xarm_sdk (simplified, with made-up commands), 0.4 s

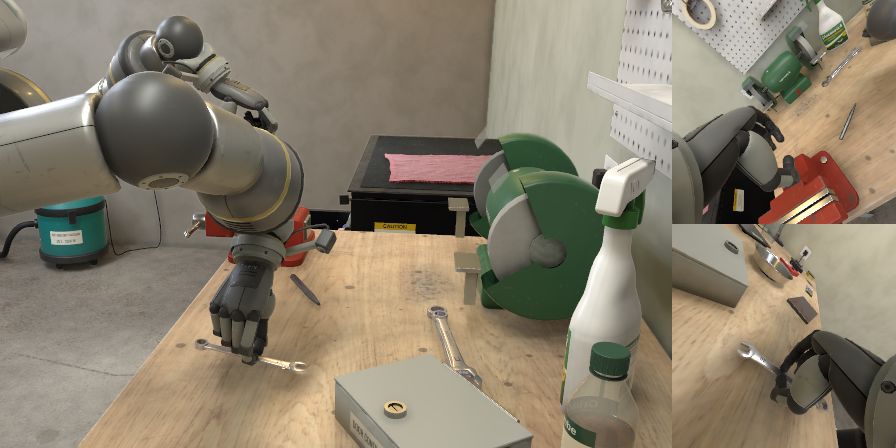R 549 -23 20, -2 -10 -99, -20 -97 10, 1, tips 15 28 90, 15 46 92, 6 37 54, -9 35 49, -18 35 44. L 504 352 199, 10 -1 -99, -99 12 -10, 12, tips 14 -22 90, 14 -57 92, 5 -36 62, -8 -34 56, -17 -33 50. Camera 652 -742 419, -1 95 -30, 100 1 1
right.set_servo_cartesian([548.8, -23.0, 19.8, 174.1, 0.0, -11.7])
right.set_gripper_position(12)
right.move_thumb(14.6, 28.0, 90.1)
right.move_index(15.4, 46.3, 92.4)
right.move_middle(5.6, 37.3, 54.2)
right.move_ring(-8.5, 34.6, 48.6)
right.move_little(-18.2, 34.7, 43.8)
left.set_servo_cartesian([503.6, 352.0, 199.2, -174.2, 0.3, -96.7])
left.set_gripper_position(126)
left.move_thumb(14.1, -22.1, 90.3)
left.move_index(14.2, -56.9, 91.6)
left.move_middle(5.3, -36.3, 62.2)
left.move_ring(-7.9, -33.6, 55.7)
left.move_little(-17.5, -33.1, 50.0)

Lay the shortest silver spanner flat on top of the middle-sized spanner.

right.set_servo_cartesian([566.7, -18.8, 27.9, 174.3, -0.4, -5.7])
right.set_gripper_position(0)
right.move_thumb(15.4, 32.7, 87.9)
right.move_index(16.0, 41.5, 90.0)
right.move_middle(5.5, 37.3, 54.1)
right.move_ring(-8.6, 34.8, 48.5)
right.move_little(-17.5, 34.0, 44.2)
left.set_servo_cartesian([503.6, 352.1, 199.3, -174.2, 0.3, -96.7])
left.set_gripper_position(128)
left.move_thumb(14.1, -21.6, 90.4)
left.move_index(14.6, -57.4, 91.4)
left.move_middle(5.3, -36.4, 61.7)
left.move_little(-18.2, -33.2, 49.4)
